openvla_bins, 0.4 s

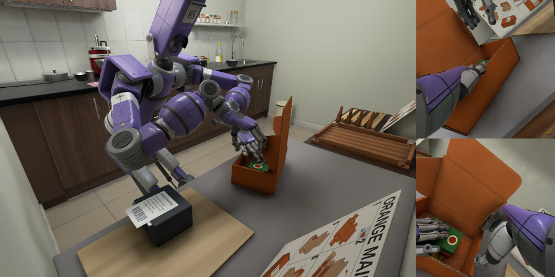R 134 31 706, 19 92 33, 87 0 -49, 61, tips 15 8 124, 21 83 126, 4 86 125, -12 86 122. L 152 86 890, 9 95 30, -54 -20 81, 30, tips 56 -104 74, 27 -144 97, 4 -155 100, -18 -146 96. Base. Camera 1238, 0 -90 -43

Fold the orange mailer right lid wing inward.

152 126 138 112 144 102 166 128 128 128 129 129 128 128 128 128 128 128 128 128 128 128 128 128 128 40 128 128 128 127 130 129 128 130 130 128 129 129 128 128 128
